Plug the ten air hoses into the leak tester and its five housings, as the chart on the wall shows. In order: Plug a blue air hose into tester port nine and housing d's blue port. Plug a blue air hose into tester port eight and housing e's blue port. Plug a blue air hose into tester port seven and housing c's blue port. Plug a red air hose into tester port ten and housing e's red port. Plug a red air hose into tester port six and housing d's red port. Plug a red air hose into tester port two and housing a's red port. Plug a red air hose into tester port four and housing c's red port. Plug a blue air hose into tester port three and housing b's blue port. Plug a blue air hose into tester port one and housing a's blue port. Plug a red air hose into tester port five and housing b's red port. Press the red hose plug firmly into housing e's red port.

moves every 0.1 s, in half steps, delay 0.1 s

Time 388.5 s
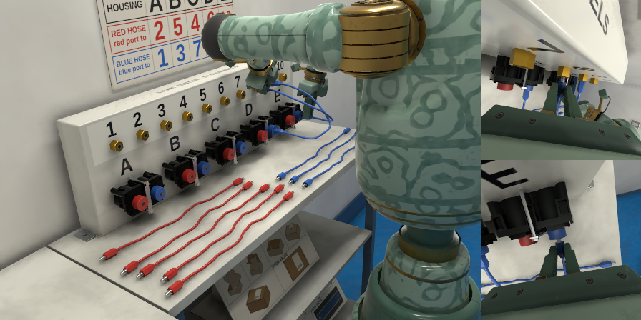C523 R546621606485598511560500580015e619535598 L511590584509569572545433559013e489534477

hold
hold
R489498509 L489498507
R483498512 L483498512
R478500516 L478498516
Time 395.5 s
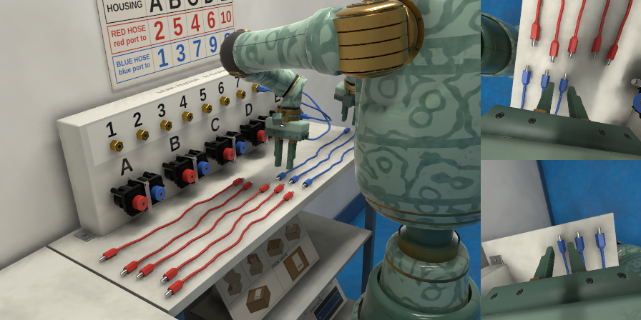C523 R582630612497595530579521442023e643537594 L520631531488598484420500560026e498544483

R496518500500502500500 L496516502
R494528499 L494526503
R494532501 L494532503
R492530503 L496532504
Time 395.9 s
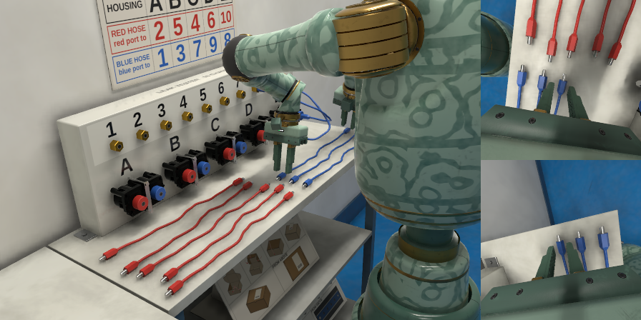C523 R581635613498595530578521441023e640539595 L519636532488598483420500560026e499547483

R496522504 L498520502
R498510502 L500510500
hold
hold
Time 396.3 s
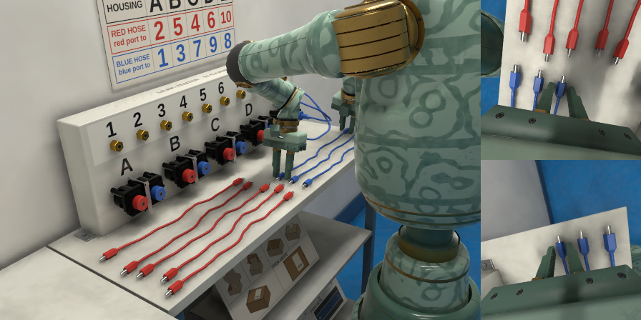C523 R580638613498595530578521441023e638540596 L518639532488598484420500560026e500549484

R500504500500500500477 L500500500500500500473
hold
hold
hold
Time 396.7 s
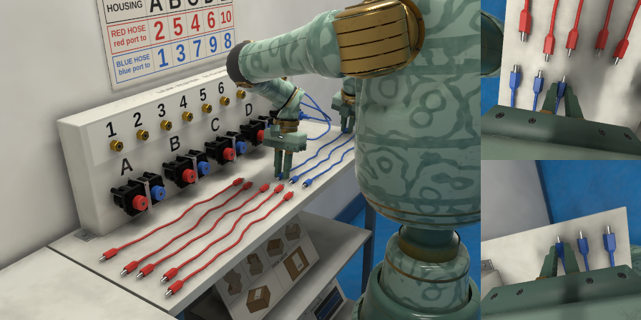C523 R580638613498595530578520441013e638540596 L518639532488598484420500560015e500549484

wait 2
R500500500 L502500500
R502498500 L502498498
R504492496 L504492496
R513482491 L509482493
R527472479 L522474484
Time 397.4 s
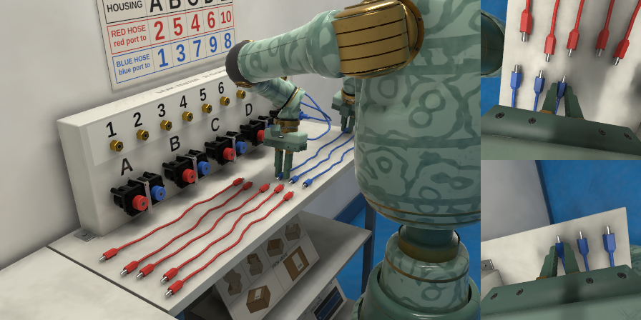C523 R581638613498595530578521441013e638540595 L519639532488598484420500560015e500549484

R540466470 L533470474
R555464460 L549472461
R563460455 L562474453
R555444460 L564468453
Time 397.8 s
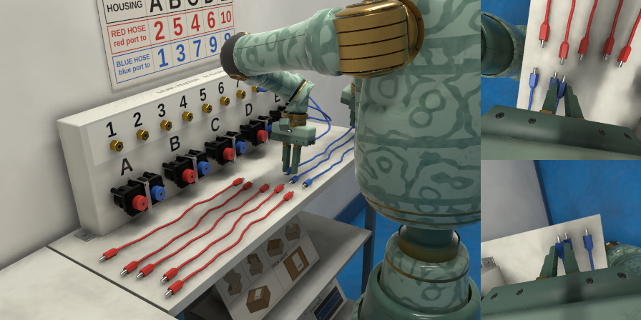C523 R590630606497595530578521441013e653536590 L527633526487598484420499560015e497544483

R538426470 L555458458498502500500
R520406484498496498500 L538440470498504500500
R509392495498490498500 L520422484500510502500
R502386498498482498500 L507408495502518502500
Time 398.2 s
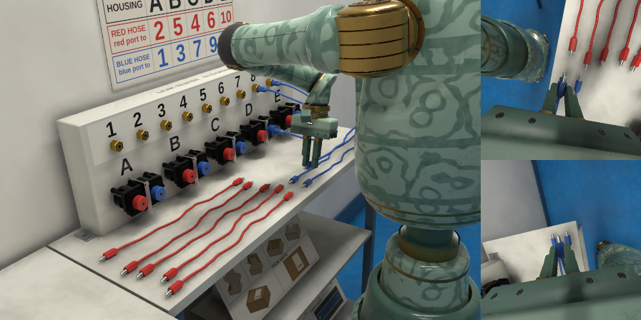C523 R597616601497595530579521442013e664534584 L537624519487598484421499561015e496539483

R498386498498474496500 L500402498504528504500e494428495
R492392497497466494500e518498484 L498400500503534506500
R485398494497462494500e504502496 L496400502505538507500
R463418486496460496500 L495404506505538507500
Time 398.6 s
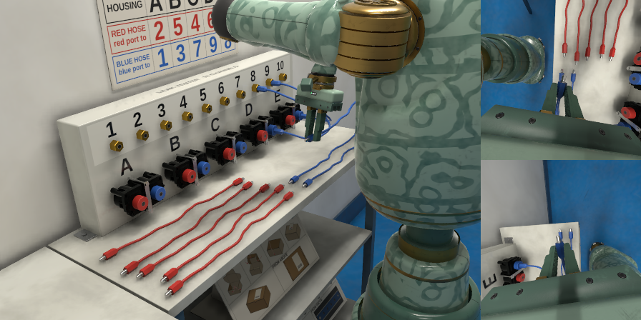C523 R596590600493596528590518460013e672532578 L537601518481598491436494577015e495519481

R440440475499460494500 L491408509506540505500
R417466467499460494500 L480424518506540505500
R402484459499460494500 L464442530508540505500
R394494456498460496500 L447464544510538503500
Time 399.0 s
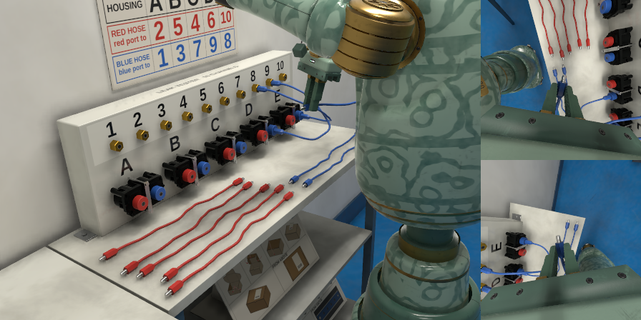C523 R583579595490596524598514487013e658529588 L534584521476597502461489591015e494506476

R392496454500460496500 L435480557510538501500
R390494454500460496500 L426492564510540501500
R390494454500460496500 L424496564510540503500
R392494454500458498500 L429504560510540501500
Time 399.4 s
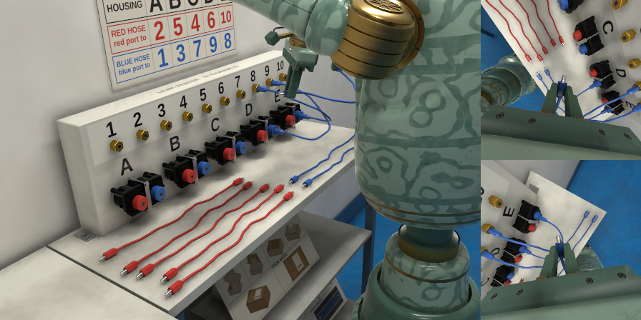C523 R564579586488597522599510512013e640527596 L523580532477597513485483597015e491504472

R394496454500460498500e388484510 L440518552510538501500
R394496454500460496500 L459540540510538499500
R392494454502460496500 L475562527512540499500
R394494454502460498500 L488582515510540497500
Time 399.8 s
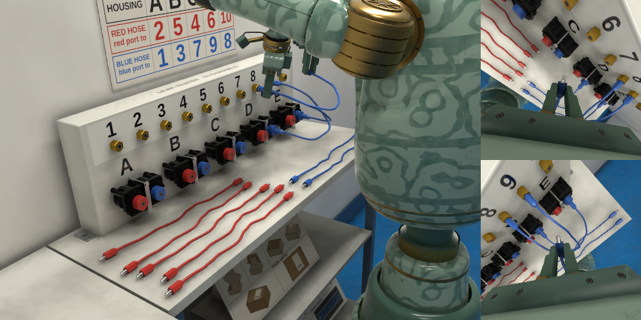C523 R541578577485597518591506541013e615524598 L510584543482595525513477597015e486510469

R394496454502460498500 L497592506510540497500
R398500458504460498500 L496594498510538497500
R404506463504462498500 L493592491508536497500
R419522473504466498500 L486586482508532497500
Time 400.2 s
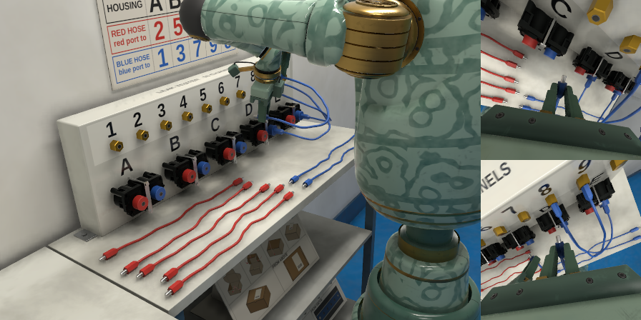C523 R517578567483597515573502568013e587522591 L507605545494593536542470586015e480527465

R435540485502472500500 L480578478506528497500
R458550497502482500500 L478562483504518496500
R475548507 L483546490502510498500
R489534509502496502500 L490526497
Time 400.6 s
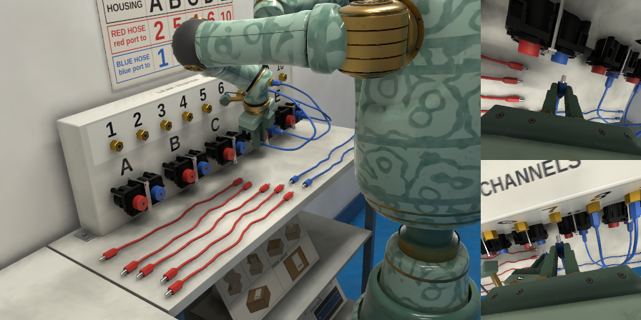C523 R505586564483598514560500580013e579527587 L503620541503592540555466576015e477536460

R497516506 L498512500
R500504502 L500502500
hold
hold
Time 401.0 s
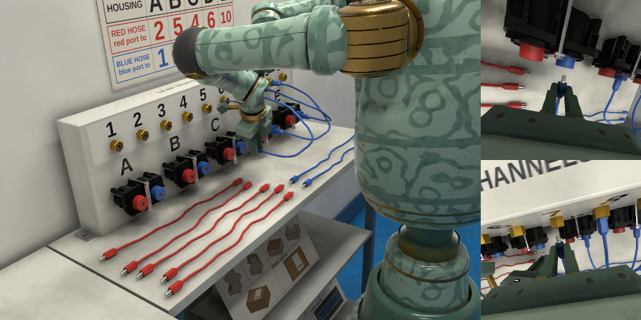C523 R503590565481597514559500580013e579528587 L502622541503592540556466575015e477538460

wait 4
R502498500
hold
hold
hold
R500500502 L498500500
R499500506 L496500500498500498500
